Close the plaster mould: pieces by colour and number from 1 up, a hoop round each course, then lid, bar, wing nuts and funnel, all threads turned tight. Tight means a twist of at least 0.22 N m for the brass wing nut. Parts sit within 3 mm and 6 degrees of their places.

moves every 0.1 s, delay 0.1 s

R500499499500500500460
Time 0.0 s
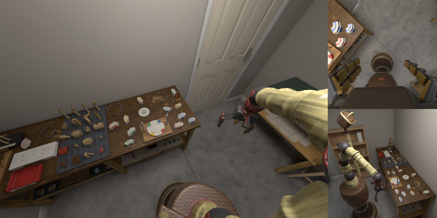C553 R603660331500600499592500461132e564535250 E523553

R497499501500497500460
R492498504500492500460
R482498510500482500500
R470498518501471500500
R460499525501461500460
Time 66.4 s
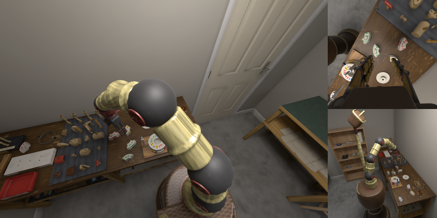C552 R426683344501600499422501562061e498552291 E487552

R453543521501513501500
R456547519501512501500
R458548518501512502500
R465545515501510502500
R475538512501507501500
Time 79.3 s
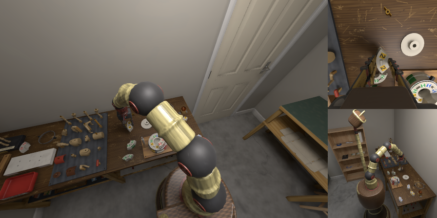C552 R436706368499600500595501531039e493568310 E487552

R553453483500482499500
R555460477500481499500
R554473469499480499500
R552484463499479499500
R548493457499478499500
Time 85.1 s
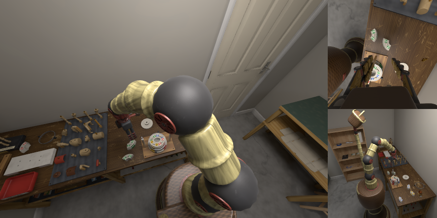C552 R446679336501600499440501580061e513544283 E487552

R478530503500480501500
R490542501500490502500
R499553499
R501558499
R502554499
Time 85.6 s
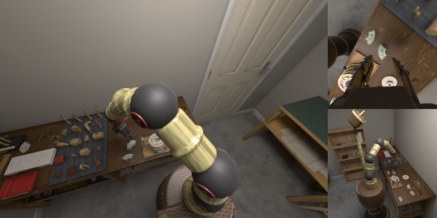C552 R437698337501600499421501561061e499554291 E487552

R502545499501500501500
R502530499
R503518499
R502506499
hold
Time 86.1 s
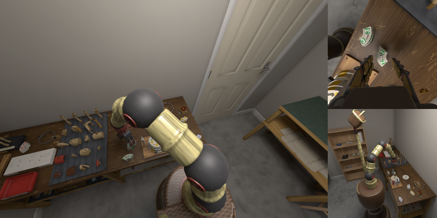C552 R438716337500600500421500561061e491564297 E487552

hold
hold
R501505499
R501511499
R501519498
R501522499500500500470
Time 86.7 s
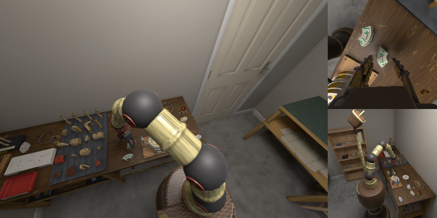C552 R438718337500600500421500561061e489566298 E487552

R502521499
R502514500500500500465
R501505499
R501500499
hold
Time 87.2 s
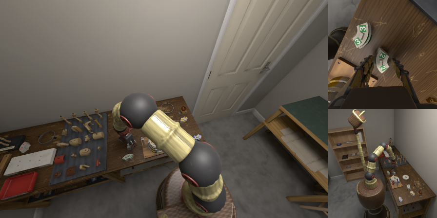C552 R438728336500600499421501561057e486571301 E487552

hold
hold
hold
hold
R501497499
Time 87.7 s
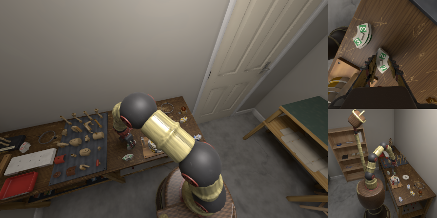C552 R438728337500600499421501561039e486571301 E487552

R501492500
R502483501500502500500
R505468505500509500500
R509455510500518500500
R515445517500531500500
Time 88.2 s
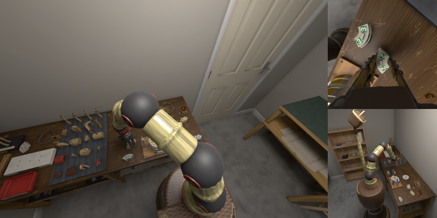C552 R439722337500600500424500565039e489568299 E487552

R519443522500541500500
R522450523500548499500
R523463522500550499500
R524479518500551499500
R525490514500551499500
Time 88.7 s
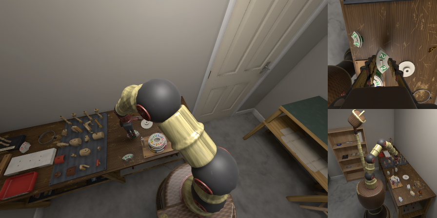C552 R447698348500600500483500599039e502555296 E487552

R526497510500552499500
R526498508500552500500
R527498504500551500500
R528498500500551500500
R528498496500551499500
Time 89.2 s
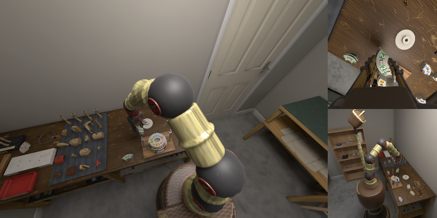C552 R459696353500600499566500575039e509552297 E487552

R528497493500551499500
R529498490500551500500
R530498487500551500500
R528498484500547500500
R525498484500541499500
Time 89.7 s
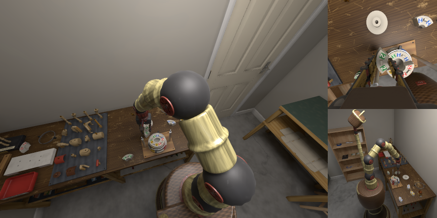C552 R473696349500600499600500496039e516549294 E487552

R518500487500530499500
R511501492500519500500
R505501496500509500500
hold
R502498499
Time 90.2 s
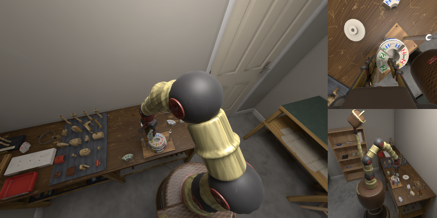C552 R480697344500600500587500451039e520547291 E487552

hold
hold
hold
hold
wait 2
R502503498
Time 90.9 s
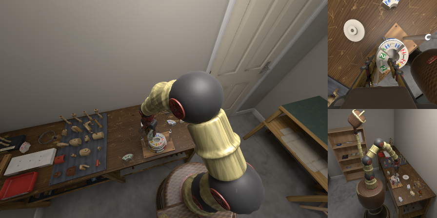C552 R480697344500600500587500451039e520547290 E487552

R503508498500501500500
R504517497
R503521498
R503521498
R503516499
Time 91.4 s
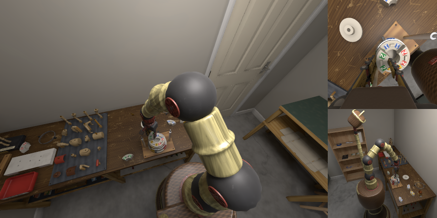C552 R481704344501600499587499450039e518549294 E487552

R503511499
R502508498
R501503499
hold
hold
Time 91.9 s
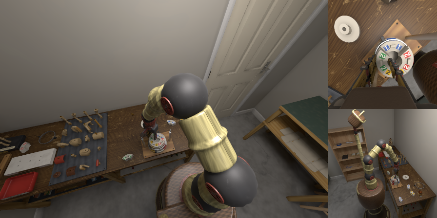C552 R482709344500600500587499450039e515552297 E487552

R501500499500500500510
R501499499500500500511
R501498499
hold
hold
hold
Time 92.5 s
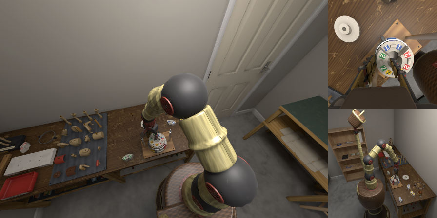C552 R482709343501600499587499450050e516552297 E487552

R501498499
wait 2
R501492499
R501485499500500500512
R501478499
R503477500500501500500
